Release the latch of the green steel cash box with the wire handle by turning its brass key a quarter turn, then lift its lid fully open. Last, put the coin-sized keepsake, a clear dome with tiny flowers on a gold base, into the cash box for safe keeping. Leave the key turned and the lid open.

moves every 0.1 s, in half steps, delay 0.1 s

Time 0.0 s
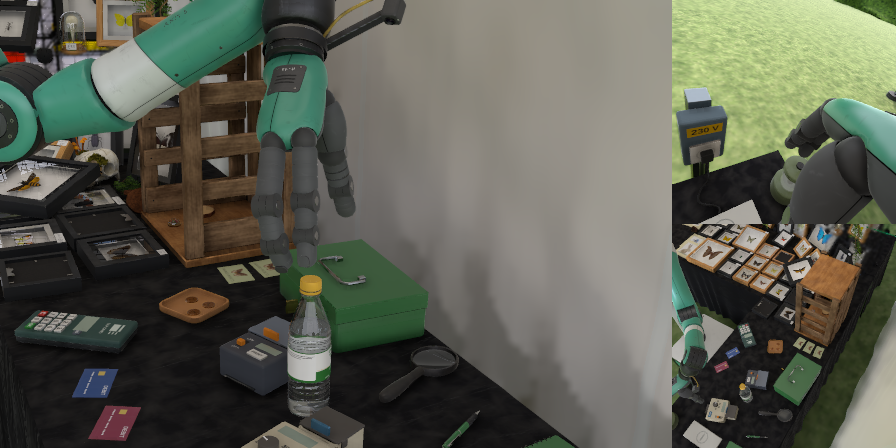C521 R499573449522597493468500405119t521486652i530630654m506630655

hold
Ri499500500m500498500
Ri497500500m500476498
Ri494500500m501446482
Ri493500499m502433454
Rm502451448
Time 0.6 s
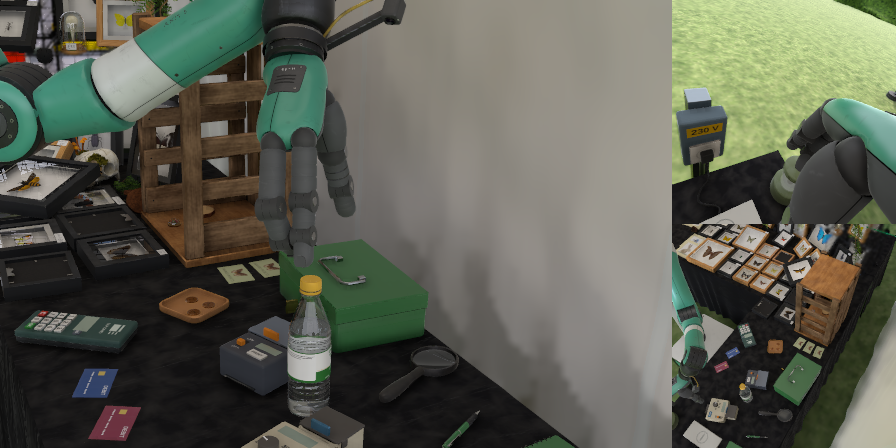C521 R499573449522597493468500405102t521486652i526629653m506589645

Rm502478462
hold
Rm501498492
Ri499499500m500500494
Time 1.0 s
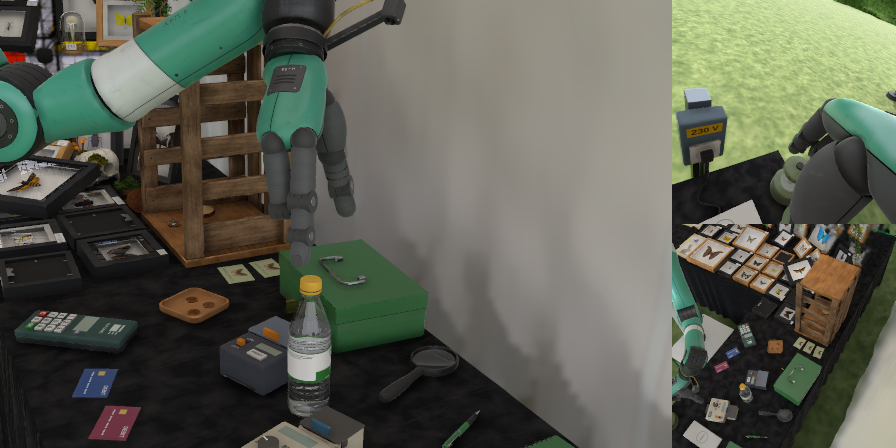C521 R499573449522597492468500405083t521486652i522625654m508554598

R500500504500498500500t500506501i499494500
R497502510498492501500t500511501i500489500
R496504517494486500500t500513501i500492499
R492508524492482501500t500513500i500495498
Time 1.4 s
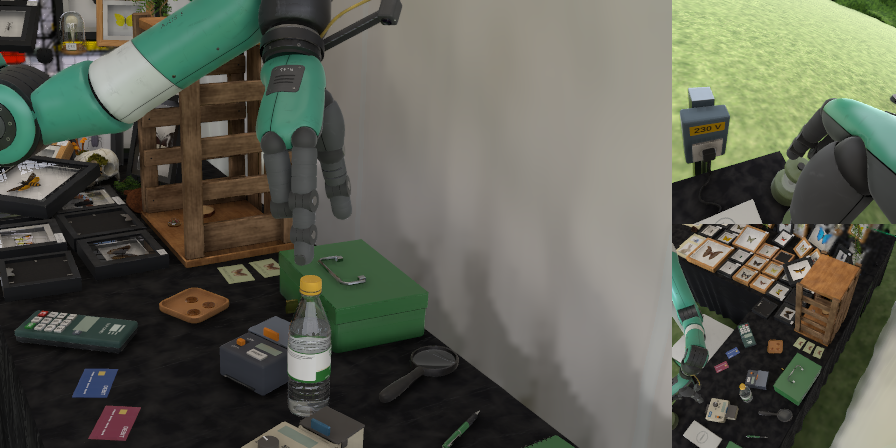C521 R499573450522597492472499404070t522495653i521615656m508554593

R492510535492476501500t500512500i500494499
R490512540490470502500t500512500i500489500
R491512544488466502500t500512500i500487500
R489514545488466502500t500511500i500488500
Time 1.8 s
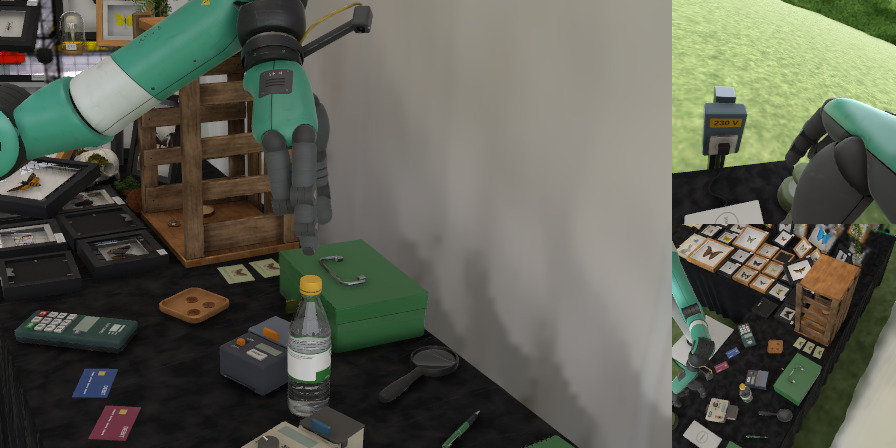C521 R497575458523597489491491401050t522509653i522605655m508554593

R489514545488466502500t500510500i501488500
R489516545488466502500t500509500i501488500
R490516547487464501500t500509500i501488500
R490516547487464501500t500509500i501488500
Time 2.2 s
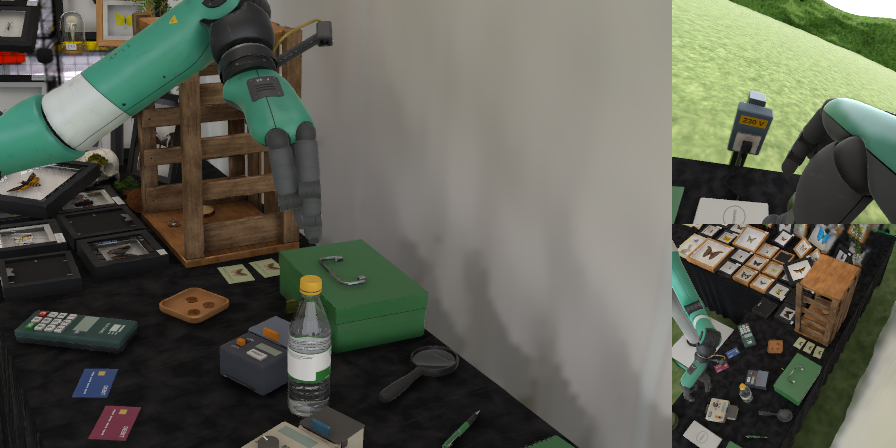C521 R495578468524596486518482403030t522522653i522589655m508554592

R489516545488466502500t500509500i500495500
R489516545486466503500t500510500i500495500
R489516545486466503500t500501500i500497500
R491518544488466502500t501509498i502486497m500500498
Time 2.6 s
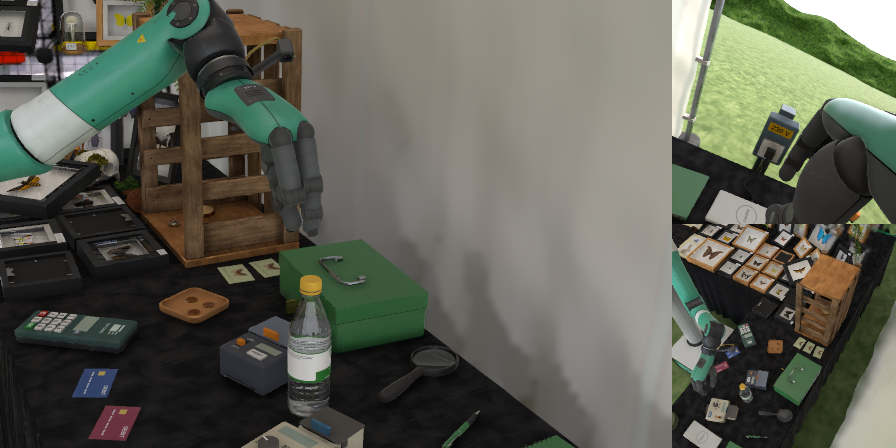C521 R493582478526595483543473414015t522533653i523581655m508554592

R491518544488464502500t500503500i500499500m500500501
R491518544488464502500t500506499i500496499m501500500
R491520544488466502500t500512497i501491497m500500497
R491520544488466502500t500499500i500502500m500500501
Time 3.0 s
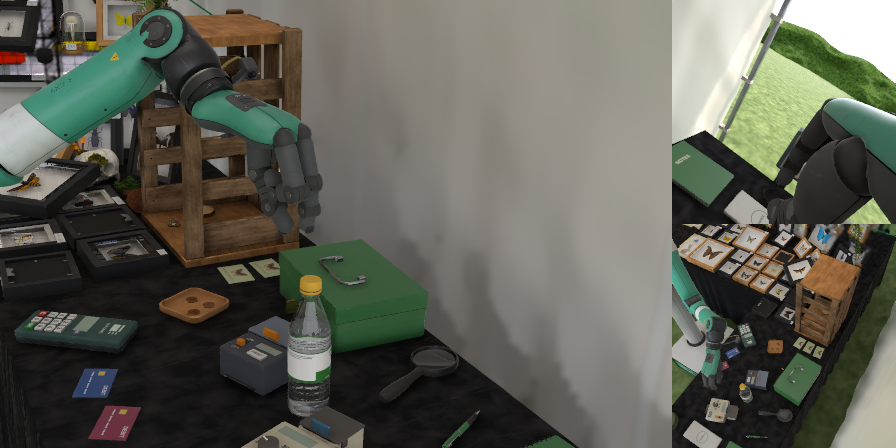C521 R491586488529594481565466432006t522538653i524575654m509554592

R491520542488466502500t500497502i499507502
R492518542486466503500t499494502
R493520543486464503500
R493520543486464503500
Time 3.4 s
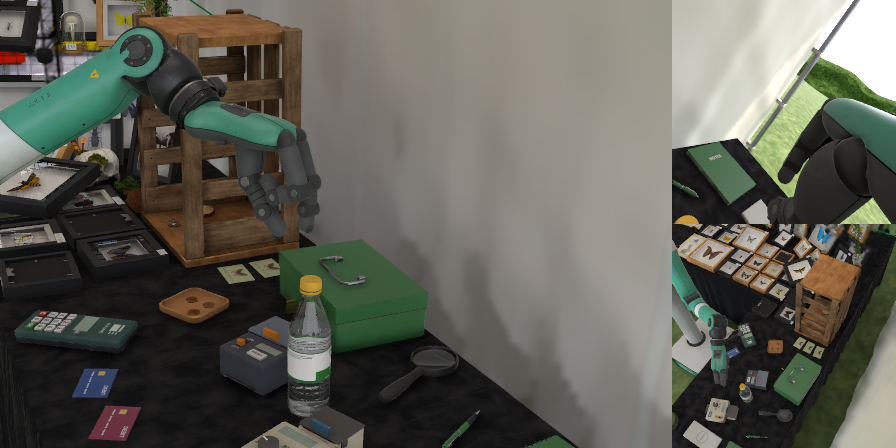C521 R489590497531592478581462455009t521537653i523579655m509554593

R492520542488466502500
R492522542489466504500
R492522542487466505500
R494522541486466503500
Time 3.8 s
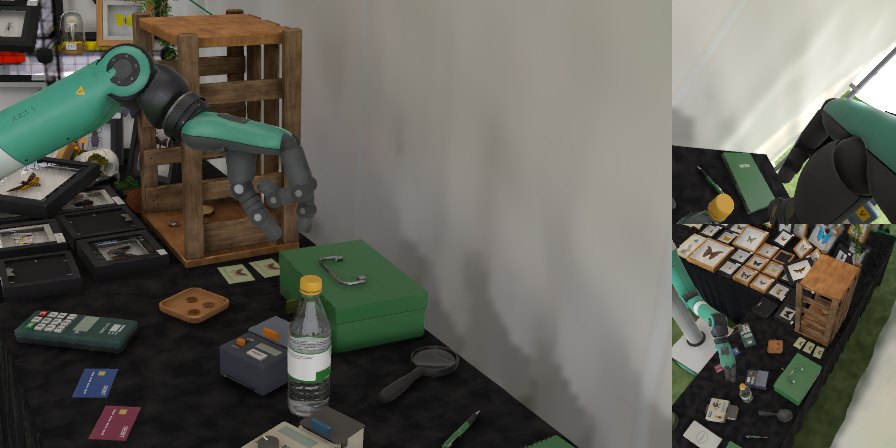C521 R488595507534591477590461481009t521537653i523579655m509554593

R494524541486464503500
R492524542486464503500
R494522541486466503500
R494524541487466505500
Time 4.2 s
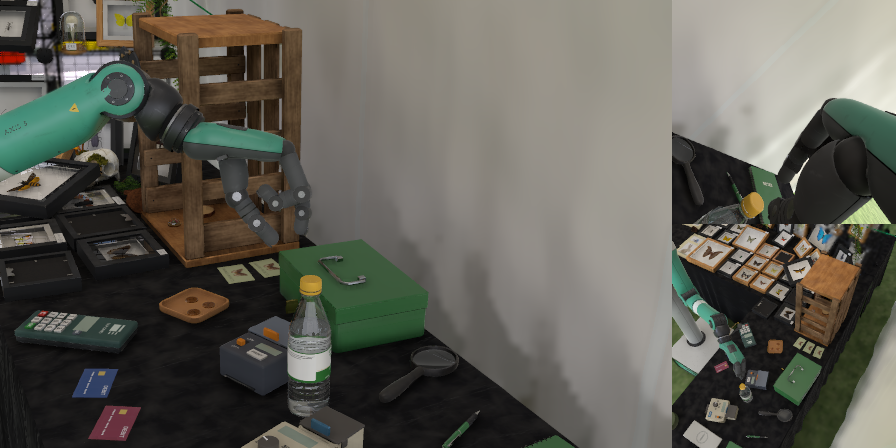C521 R487599516538589477592463510009t521537653i523579655m509554593

R494524541487466505500
R495524538486466503500
R495526538486466503500
R495526538487466505500
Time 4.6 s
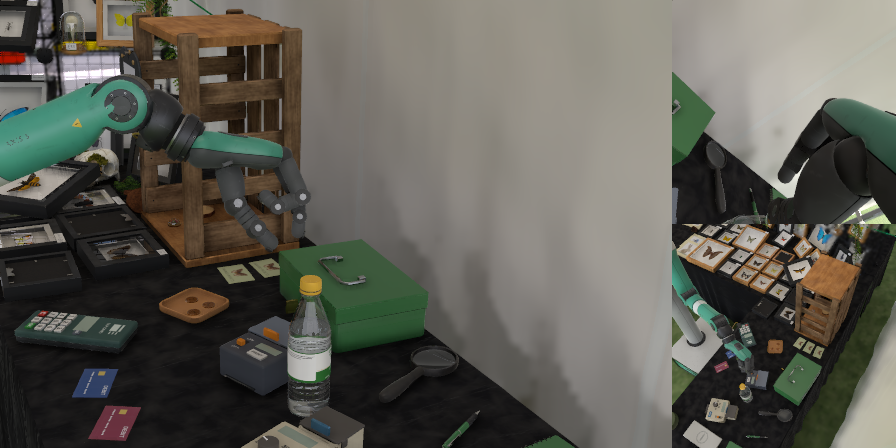C521 R486605525542588477587468538009t521537653i523579655m509554593

R496526540485466506500
R496526540484466504500
R496526540486466503500
R497526537487466505500
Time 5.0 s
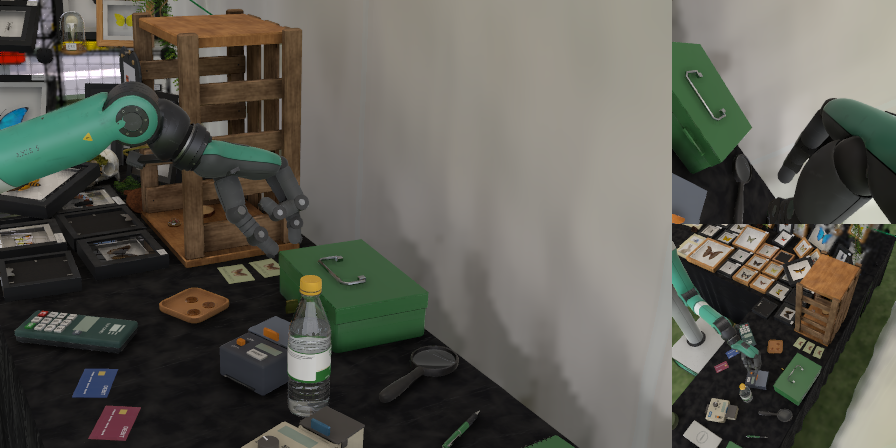C521 R485611534545586477575477562009t521537653i523579655m509554593

R497528537485466506500
R497528537484466504500
R497528537484466504500
R497528537484466504500
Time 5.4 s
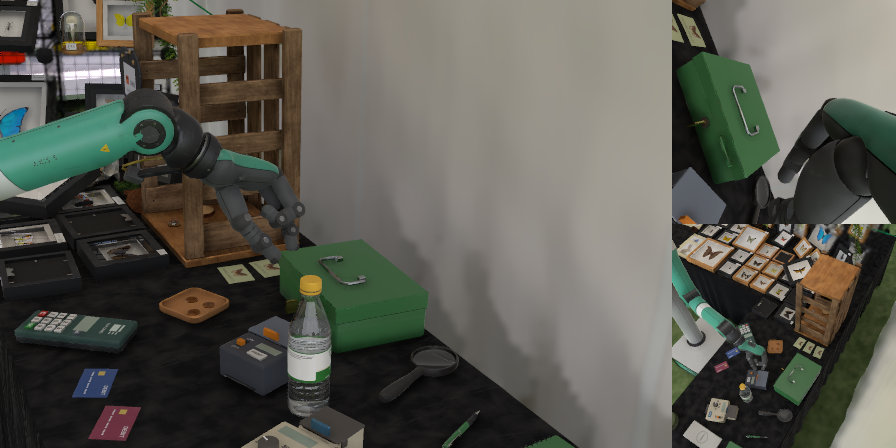C521 R484617542548585479557488581009t521537653i523579655m509554593

R499528537484466504500
R499530537484466504500
R500530539484468504500
R497530537485468506500
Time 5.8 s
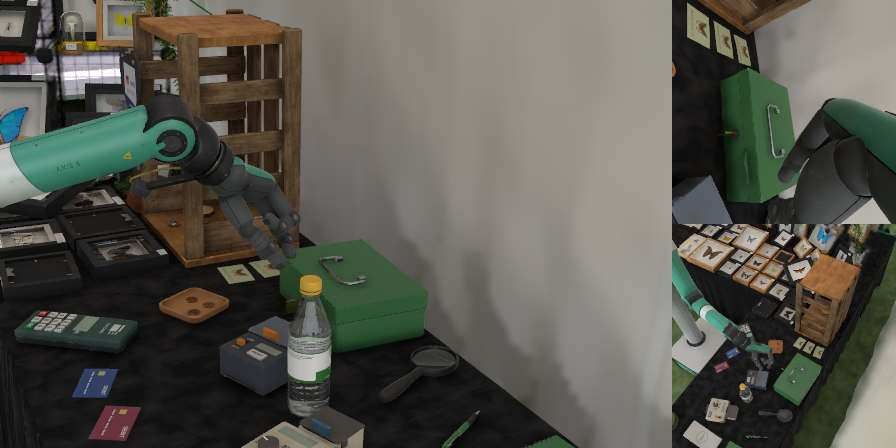C521 R484623550551584481534501594009t521537653i523579655m509554593

R501528536484466504500
R500530534484466504500
R499532537482468505500
R499532537482468505500
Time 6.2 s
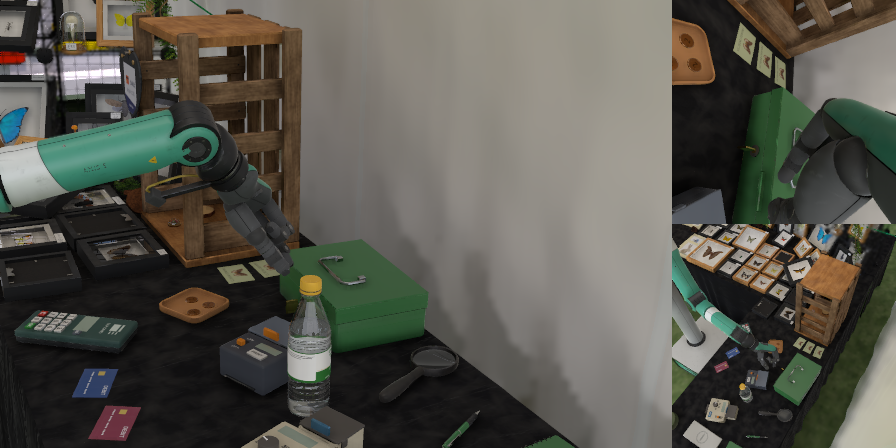C521 R484630559553583484509514599009t521537653i523579655m509554593

R501532536484466504500
R501532536484466504500
R500532534484468504500
R500530532484470504500
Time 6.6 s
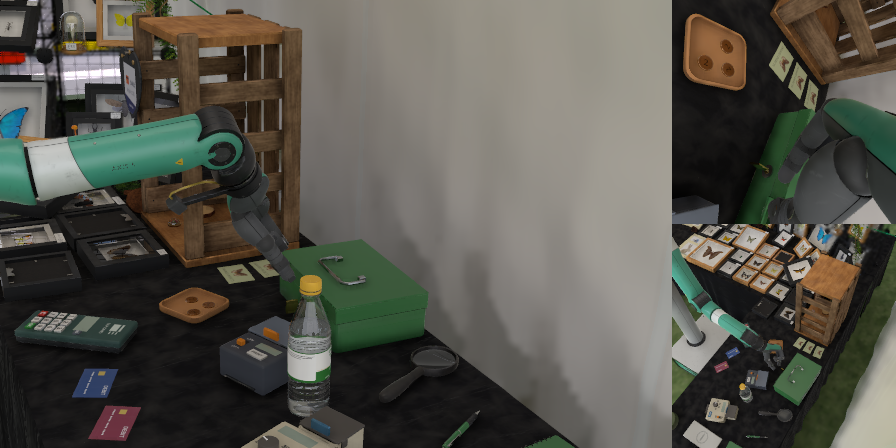C521 R484638567555582486484527595009t521537653i523579655m509554593

R500526528486472503500
R503522525488478502500
R501518519490484502500
R501512513494488500500
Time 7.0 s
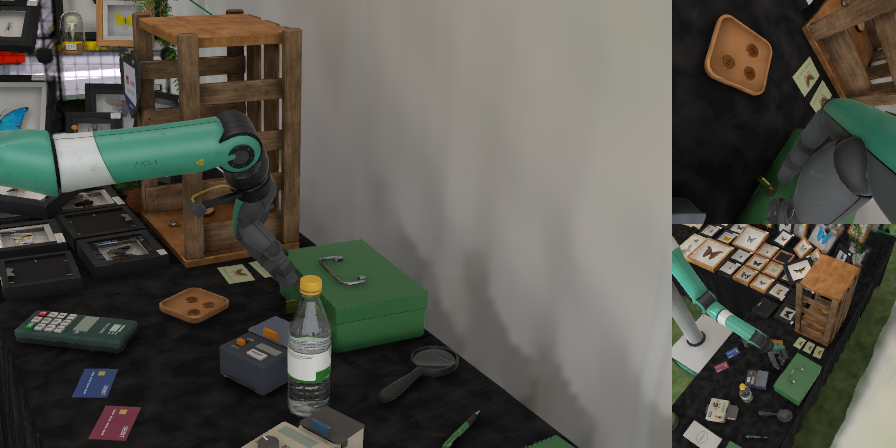C521 R485643573556582488466536587009t521537653i523579655m509554593

R500506506498492501500
hold
R500500500500500500500
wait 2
R500504500
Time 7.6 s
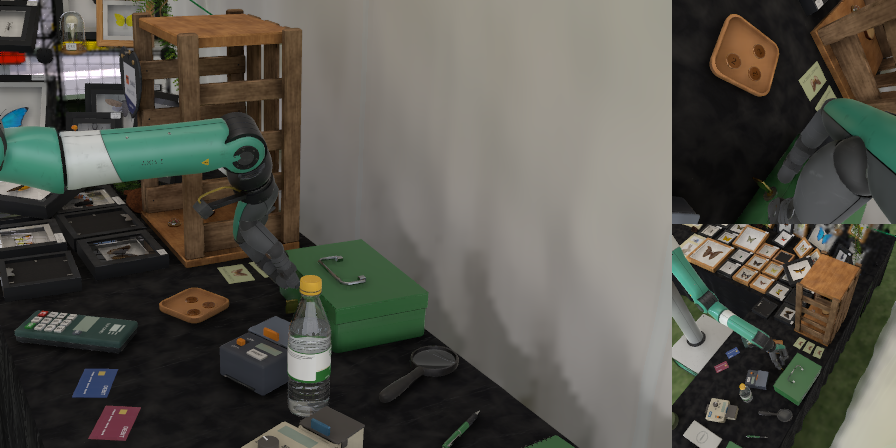C521 R485645574556582489462537585009t521537653i523579655m509554593

R501514504
R504524505
R507530506
R506530504
